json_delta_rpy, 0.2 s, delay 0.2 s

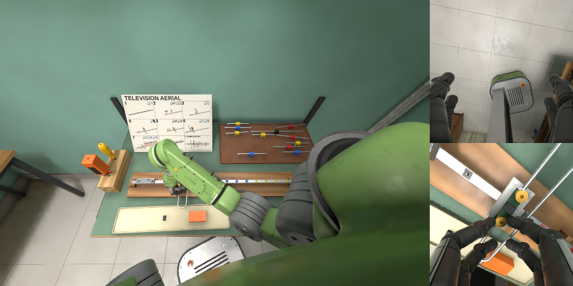R 389 -8 80, -6 -2 -100, 23 -97 1, 14, tips 18 -15 147, 18 15 147, -18 13 147, -18 -13 146. L 19 541 134, 0 0 -100, 96 -28 0, 126, tips 18 74 147, 18 -74 147, -18 -74 147, -18 74 147. Base. Head -25 55. Camera 96 -28 773, 52 -24 -82, -42 -91 0

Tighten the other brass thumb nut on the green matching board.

{"right": {"position": {"x": -0.5, "y": 4.1, "z": -0.5}, "rotation": {"roll": 0.0, "pitch": 0.1, "yaw": -12.0}, "grip": 0.00, "thumb": {"thumb_x": 0.0, "thumb_y": 2.3, "thumb_z": 0.0}, "index": {"index_x": 0.0, "index_y": -3.3, "index_z": -0.8}, "middle": {"middle_x": 0.0, "middle_y": -2.2, "middle_z": -1.4}, "ring": {"ring_x": 0.0, "ring_y": 3.8, "ring_z": -0.7}}}
